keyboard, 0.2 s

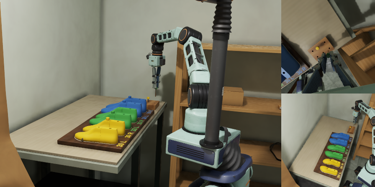R 107 357 1866, 0 100 1, 60 -1 80, 14. Base. Camera 507, 1 22 98, 100 -3 0

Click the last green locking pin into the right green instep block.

> a19 r30 s37 q2 x14
